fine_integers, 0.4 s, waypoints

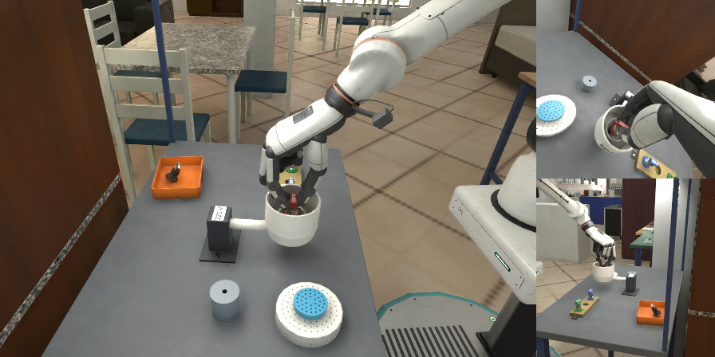R 594 9 140, -4 1 -100, 100 -7 -4, 8, tips 22 51 176, 33 81 178, 9 79 178, -14 61 79, -31 59 72. Base. Camera 700 584 563, -8 -83 -55, -100 8 3
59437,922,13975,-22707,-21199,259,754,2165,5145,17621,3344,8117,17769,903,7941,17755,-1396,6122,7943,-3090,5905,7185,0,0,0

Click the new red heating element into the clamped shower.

59437,922,13575,-22710,-21198,254,0,2465,7745,16621,3144,6817,17269,803,6741,17155,-1496,6122,8043,-3006,5859,7263,-1,-12,0
